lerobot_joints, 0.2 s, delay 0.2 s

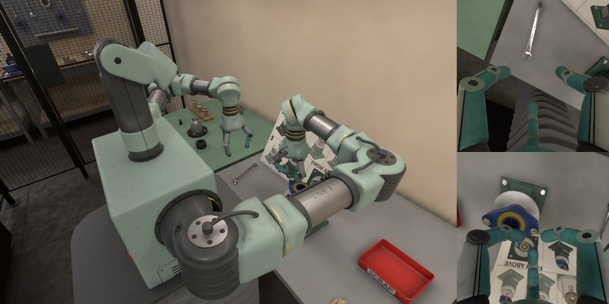R joints 87 7 -84 94 -132 118 153, 455 47 189, 0 0 -100, 28 96 0, 28, tips 0 -22 132, 19 11 133, -19 11 133. L joints 97 65 -94 127 -122 110 0, 382 304 199, 0 0 -100, 89 -45 0, 81, tips 0 49 147, 42 -24 147, -42 -24 147. Torso joints 449. Base. Camera -18 -445 758, 36 74 -57, 86 -50 -10
{"right_j1.pos": 87.0, "right_j2.pos": 6.8, "right_j3.pos": -83.6, "right_j4.pos": 94.1, "right_j5.pos": -132.5, "right_j6.pos": 118.4, "right_j7.pos": 153.5, "right_grip.pos": 20, "right_thumb_x.pos": 0.0, "right_thumb_y.pos": -22.3, "right_thumb_z.pos": 132.4, "right_index_x.pos": 18.9, "right_index_y.pos": 11.1, "right_index_z.pos": 132.6, "right_middle_x.pos": -18.9, "right_middle_y.pos": 11.1, "right_middle_z.pos": 132.6, "left_j1.pos": 97.0, "left_j2.pos": 64.8, "left_j3.pos": -93.9, "left_j4.pos": 127.5, "left_j5.pos": -121.8, "left_j6.pos": 109.6, "left_j7.pos": 0.3, "left_grip.pos": 57, "left_thumb_x.pos": 0.0, "left_thumb_y.pos": 48.9, "left_thumb_z.pos": 147.1, "left_index_x.pos": 41.9, "left_index_y.pos": -24.1, "left_index_z.pos": 146.9, "left_middle_x.pos": -41.6, "left_middle_y.pos": -23.9, "left_middle_z.pos": 147.0, "t1.pos": 449.0, "forward.pos": 0.0, "left.pos": 0.0, "turn_left.pos": 0.0}

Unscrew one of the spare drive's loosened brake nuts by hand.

{"right_j1.pos": 84.0, "right_j2.pos": 6.9, "right_j3.pos": -84.1, "right_j4.pos": 94.8, "right_j5.pos": -135.3, "right_j6.pos": 117.4, "right_j7.pos": 159.0, "right_grip.pos": 19, "right_thumb_x.pos": 0.0, "right_thumb_y.pos": -21.0, "right_thumb_z.pos": 132.3, "right_index_x.pos": 19.0, "right_index_y.pos": 10.3, "right_index_z.pos": 132.7, "right_middle_x.pos": -19.1, "right_middle_y.pos": 10.3, "right_middle_z.pos": 132.7, "left_j1.pos": 97.1, "left_j2.pos": 64.8, "left_j3.pos": -93.9, "left_j4.pos": 127.4, "left_j5.pos": -121.7, "left_j6.pos": 109.7, "left_j7.pos": 0.2, "left_grip.pos": 57, "left_thumb_x.pos": 0.0, "left_thumb_y.pos": 49.1, "left_thumb_z.pos": 147.1, "left_index_x.pos": 42.3, "left_index_y.pos": -24.3, "left_index_z.pos": 147.0, "left_middle_x.pos": -41.9, "left_middle_y.pos": -24.2, "left_middle_z.pos": 147.0, "t1.pos": 449.0, "forward.pos": -0.2, "left.pos": 0.0, "turn_left.pos": 0.0}
